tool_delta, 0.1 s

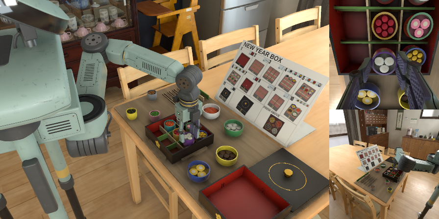R 65 728 808, 1 100 1, 84 -1 55, 45. Base. Camera 1523, -2 60 80, 100 3 0

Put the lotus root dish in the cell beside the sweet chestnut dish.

R500500517500500500492 B500500500
